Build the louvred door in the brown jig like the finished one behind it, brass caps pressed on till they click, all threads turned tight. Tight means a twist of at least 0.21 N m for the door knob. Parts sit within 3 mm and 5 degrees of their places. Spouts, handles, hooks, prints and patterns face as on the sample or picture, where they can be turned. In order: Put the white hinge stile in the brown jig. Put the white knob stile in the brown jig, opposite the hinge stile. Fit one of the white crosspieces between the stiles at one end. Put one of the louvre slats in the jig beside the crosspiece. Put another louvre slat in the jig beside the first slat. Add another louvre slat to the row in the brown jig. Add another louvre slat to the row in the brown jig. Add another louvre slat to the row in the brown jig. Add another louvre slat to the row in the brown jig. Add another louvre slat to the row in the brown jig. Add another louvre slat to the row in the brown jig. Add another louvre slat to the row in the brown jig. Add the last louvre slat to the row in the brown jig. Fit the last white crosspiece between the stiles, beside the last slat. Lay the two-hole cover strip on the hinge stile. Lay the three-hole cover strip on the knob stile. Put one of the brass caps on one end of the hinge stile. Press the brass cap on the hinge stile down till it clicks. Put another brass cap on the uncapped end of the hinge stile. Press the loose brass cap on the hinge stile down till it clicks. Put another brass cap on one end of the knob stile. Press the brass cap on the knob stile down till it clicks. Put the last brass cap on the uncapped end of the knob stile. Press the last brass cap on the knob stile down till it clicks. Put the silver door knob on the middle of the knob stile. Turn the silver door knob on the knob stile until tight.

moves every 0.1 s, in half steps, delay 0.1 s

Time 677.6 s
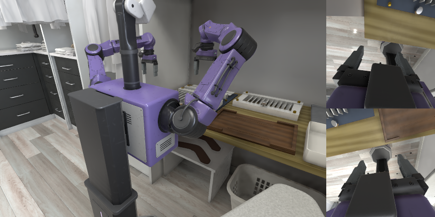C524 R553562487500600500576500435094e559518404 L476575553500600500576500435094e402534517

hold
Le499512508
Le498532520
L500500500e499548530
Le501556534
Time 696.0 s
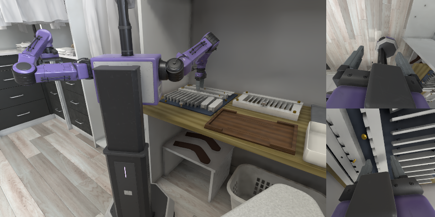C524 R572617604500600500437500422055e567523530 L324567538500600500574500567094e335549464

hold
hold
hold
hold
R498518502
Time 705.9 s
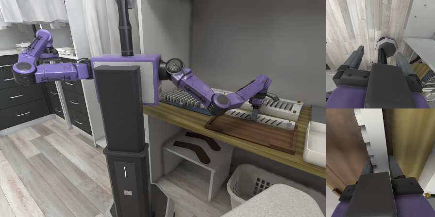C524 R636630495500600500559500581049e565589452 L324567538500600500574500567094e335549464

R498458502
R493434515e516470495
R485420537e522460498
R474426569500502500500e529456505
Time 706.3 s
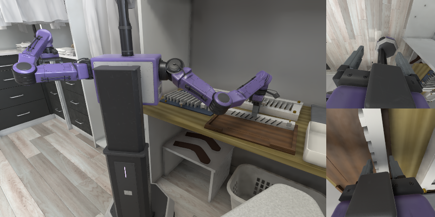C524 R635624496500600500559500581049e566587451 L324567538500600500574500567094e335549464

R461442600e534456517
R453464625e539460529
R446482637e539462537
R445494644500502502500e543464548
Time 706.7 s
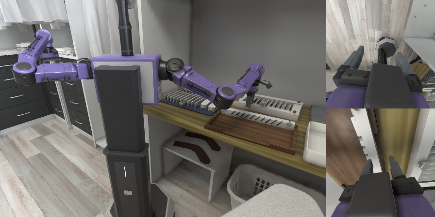C524 R630615511500600500560500580049e571580453 L324567538500600500574500567094e335549464

R443498644
R443500646
R443500646500502500500
R443500646
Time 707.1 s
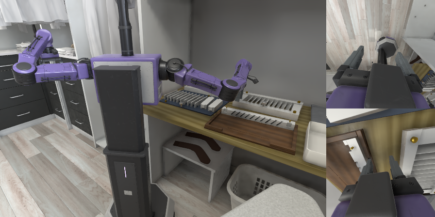C524 R621614533500600500561500580049e578574461 L324567538500600500574500567094e335549464

R443500646502504500500
R443500646
R445500646
R445500646502502500500
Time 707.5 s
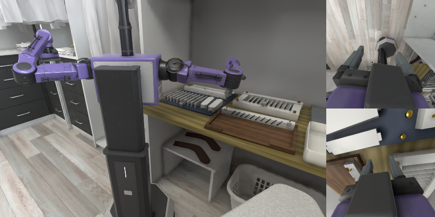C524 R612614556500600500562500579049e584564474 L324567538500600500574500567094e335549464

R445500646
R445498648502502500500
R445498648502502500500
R445498648502502498500
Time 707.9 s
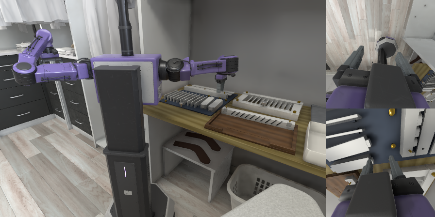C524 R604614578500600499563501578049e587549494 L324567538500600500574500567094e335549464

R445498650502502498500
R445500648
R447500643502502500500
R448500635
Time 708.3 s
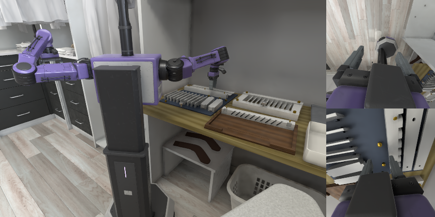C524 R595614600500600499564501577049e580541518 L324567538500600500574500567094e335549464

R453500623504502500500
R461508600
R472518569
R485520539
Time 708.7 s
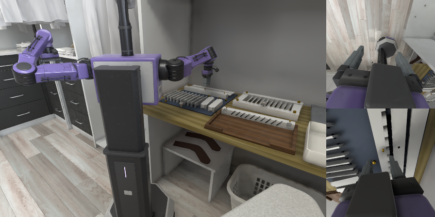C524 R588615618500600499565501576049e568543538 L324567538500600500574500567094e335549464

R496516518502500500500
hold
hold
hold
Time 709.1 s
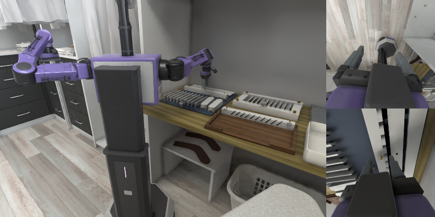C524 R587618622500600500565500576049e563546543 L324567538500600500574500567094e335549464

hold
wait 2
R500516500
R500534502
R500552502
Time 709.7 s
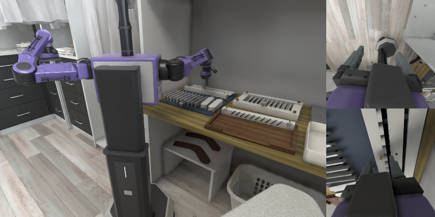C524 R587619622500600500565500576049e563546543 L324567538500600500574500567094e335549464

R500558502
R500558500
R500550500
R500534500
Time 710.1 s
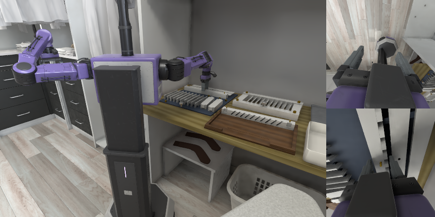C524 R587627622500600500564500576049e562550545 L324567538500600500574500567094e335549464

hold
hold
hold
hold
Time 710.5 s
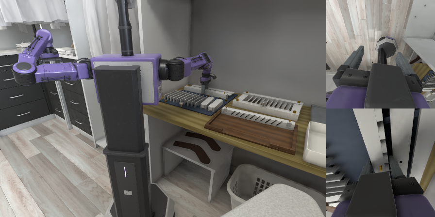C524 R587630622500600500565500576049e561553545 L324567538500600500574500567094e335549464

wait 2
R500500500500500500460
R500500500500500500460
R500500500500500500460
hold
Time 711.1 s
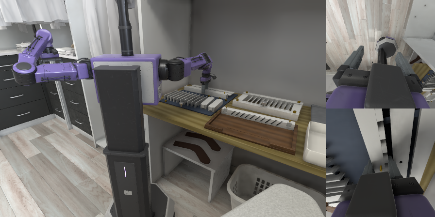C524 R587630622500600500565500576041e561553545 L324567538500600500574500567094e335549464

R500488500
R500466500e511488489
R500436500e515472485
R500408498
R500398498
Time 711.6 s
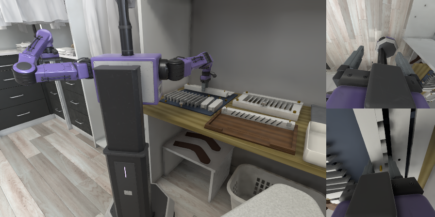C524 R587625622500600500565500576041e562551544 L324567538500600500574500567094e335549464

R500408498
R500434500
R500462500
hold
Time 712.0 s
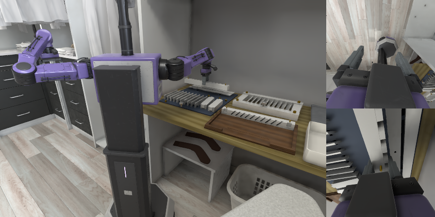C524 R587612622500600500564500576041e564544542 L324567538500600500574500567094e335549464

hold
hold
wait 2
B500500499
B500500492
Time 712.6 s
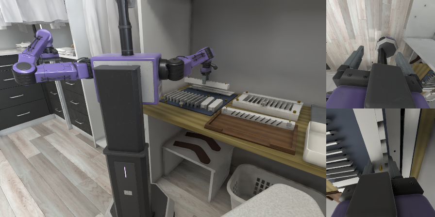C524 R587611622500600500565500576041e564544542 L324567538500600500574500567094e335549464

B499500478
R502498498 B499500461
L502498500 B499500446
R506500495 L504498502 B499500435
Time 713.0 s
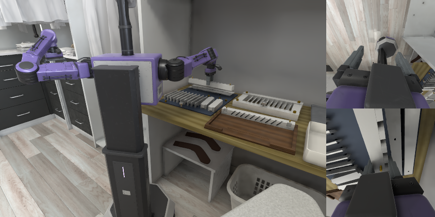C524 R597611611501600500570500571041e567544536 L328567548500600500579500561094e334549470

R504500498 B498500429
R502498498502502500500 B498500426
B498500427
B498500431
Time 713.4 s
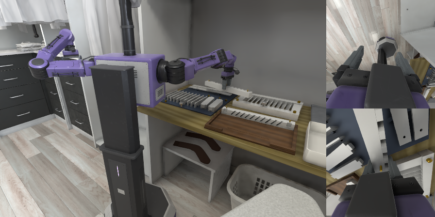C524 R621611578500600500583500555041e575543511 L345567571500600500590500544094e334549493

R500498498500500500500 B498500440
B498500452
R498498502 B498500467
B499500483
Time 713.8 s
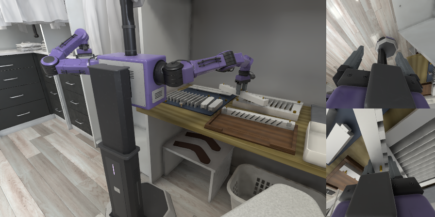C524 R634611548500600501591500541041e579543487 L360566587500600500596500528094e337549514

R494496505 L496502498
R496498504 L494502499
hold
hold
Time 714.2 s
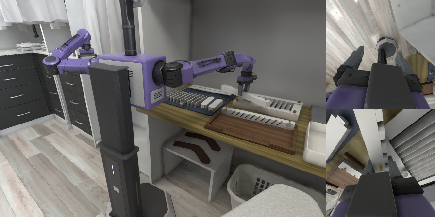C524 R635611545500600500592500539041e579543484 L362567588500600500596500527094e338549517

R500498500 L500498498
hold
hold
hold
R494494480500496500500
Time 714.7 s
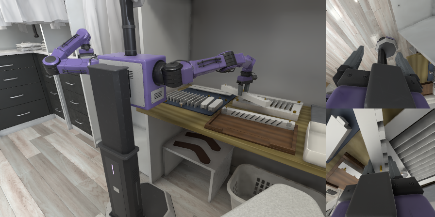C524 R635611546500600500592500539041e578543484 L362567588500600500596500527094e338549516

R486492455500492500500
R476492416500488500500
R463494385498482500500
R456496363498478500500
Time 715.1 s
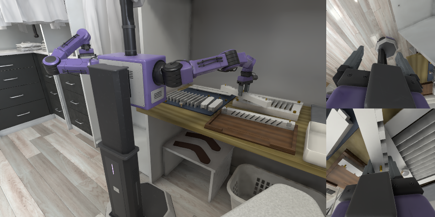C524 R633610541501600500591499542041e580540476 L362567588500600500596500527094e338549516

R451498354498476500500e500508321
R448500352498476500500
R448502352498476500500
R448502352498476500500
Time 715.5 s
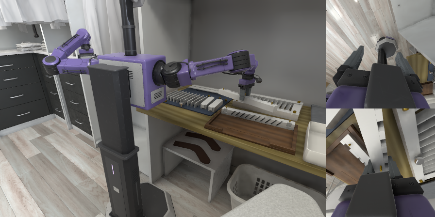C524 R627610519502600499585499552041e581539450 L362567588500600500596500527094e338549516

R448502352498474502500
R448502352498474502500
R450502352498474500500e421626379
R452502350498476500500e406624392
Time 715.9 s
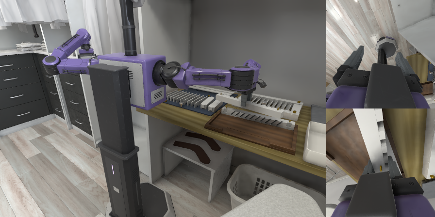C524 R619610496502600499577499564041e574553425 L362567588500600500596500527094e338549516

R452502350496476500500e399610409
R454504351496478498500
R457508359496478498500
R463520375496482500500
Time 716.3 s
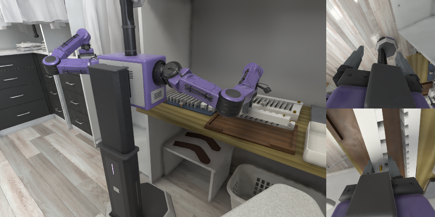C524 R612611474502600500568499573041e559572409 L362567588500600500596500527094e338549516

R468530394496484500500
R477542422496488500500
R485550445e445548493
R491550469498496500500e462542501
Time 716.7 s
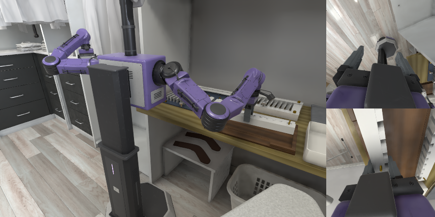C524 R606615457503600499561499579041e545581402 L362567588500600500596500527094e338549516

R495546484e474536506
R497532494
hold
hold
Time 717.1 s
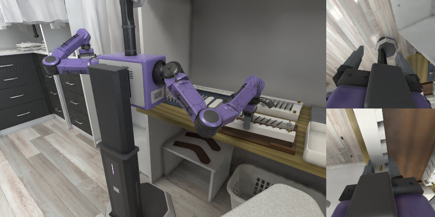C524 R605622453503600498559500580041e540587403 L362567588500600500596500527094e338549516

hold
hold
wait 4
R500508500
R502516500500498500500e498498498
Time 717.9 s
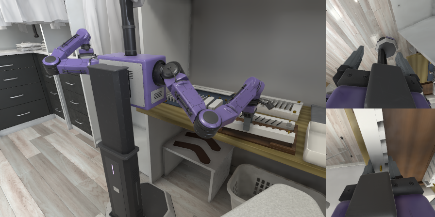C524 R605623453503600498559500580041e540588403 L362567588500600500596500527094e338549516

R500518500e498494496
R498516502e497490492
R496510502
R494508503
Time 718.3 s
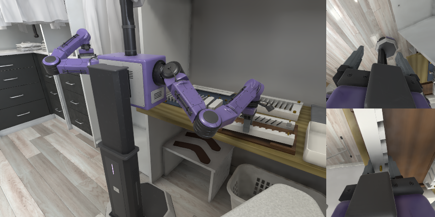C524 R605626453503600498559500581041e539588402 L362567588500600500596500527094e338549516

R496508502502500502500
R498510500502500504500
R498510496505500506500
R497510494
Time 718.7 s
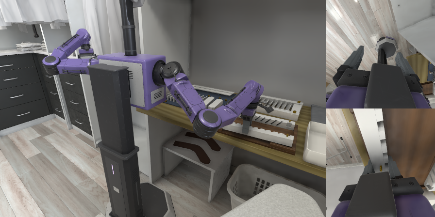C524 R605627453502600499559500581041e539587402 L362567588500600500596500527094e338549516

R497510494
R500510496
R500508498
hold
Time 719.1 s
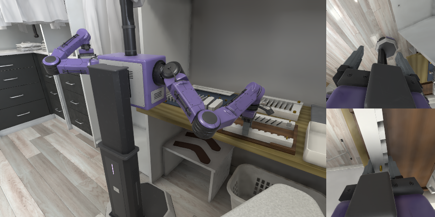C524 R605629452501600501559499580041e538588402 L362567588500600500596500527094e338549516

hold
hold
hold
R498500498498498500517
hold
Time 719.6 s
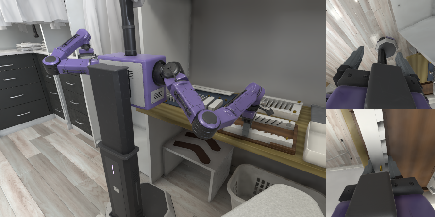C524 R605630452500600500559499580041e538589402 L362567588500600500596500527094e338549516

hold
R500500500500500500500
hold
R500498500
R500484502
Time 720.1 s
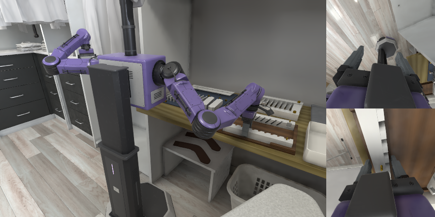C524 R605630452500600500559500581058e538588402 L362567588500600500596500527094e338549516

R498460502
R497436516500506500500
R489422539500516500500e537448493
R482426572500530500500e554440501
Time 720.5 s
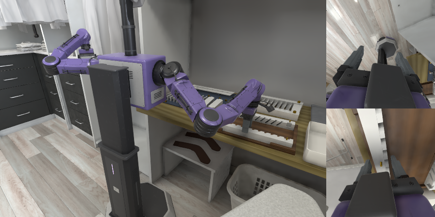C524 R604624453501600500560500580058e540586401 L362567588500600500596500527094e338549516

R473444605500544500500e567436512
R468466629500554502500e583434529
R463484644500558502500
R463494648502560502500
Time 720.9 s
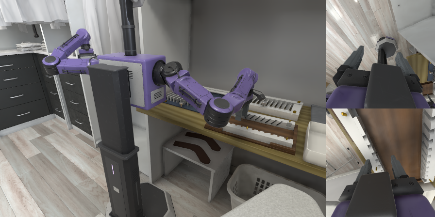C524 R601615469501600499577500564058e549576402 L361567588500600500596500527094e338549516

R461498650502562500500
R461500650502562500500
R461500650502562500500
R461500650502562500500
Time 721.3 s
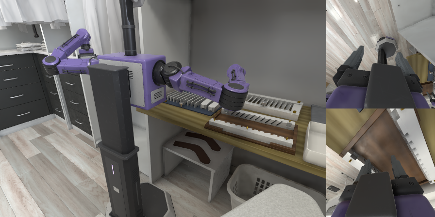C524 R595614492500600499593500536058e564564412 L362567588500600500596500527094e338549516

R463500650502564500500
R463500650502564500500
R464500652502564500500
R464500652502562500500
